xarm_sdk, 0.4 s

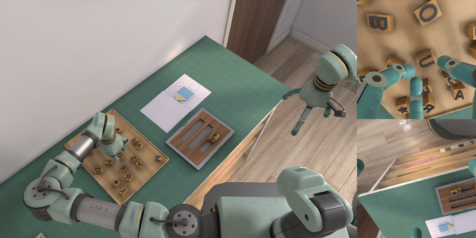R 423 -180 307, 0 0 -100, 0 100 0, 142, tips 0 -82 147, 71 41 147, -71 41 147. L 379 487 52, 0 0 -100, 78 -63 0, 26, tips 0 40 147, 10 -5 147, -10 -6 147. Base. Camera -81 235 1046, 54 0 -84, 1 -100 1
right.set_servo_cartesian([423.0, -179.5, 306.8, -180.0, -0.2, 179.9])
right.set_gripper_position(850)
right.move_thumb(0.0, -81.8, 146.7)
right.move_index(70.7, 40.7, 146.7)
right.move_middle(-70.8, 40.7, 146.7)
left.set_servo_cartesian([378.7, 486.8, 52.3, 179.9, 0.0, 51.1])
left.set_gripper_position(155)
left.move_thumb(0.0, 39.8, 146.6)
left.move_index(10.1, -5.5, 147.0)
left.move_middle(-9.8, -6.2, 147.0)
base.move(0.0, 0.0, 0.0)

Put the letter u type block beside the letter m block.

right.set_servo_cartesian([423.1, -179.5, 306.7, -180.1, -0.1, 179.9])
left.set_servo_cartesian([380.8, 486.8, 30.6, 179.8, -0.1, 49.7])
left.set_gripper_position(156)
left.move_thumb(0.0, 40.4, 146.6)
left.move_index(10.0, -5.4, 147.0)
left.move_middle(-9.7, -6.2, 147.0)
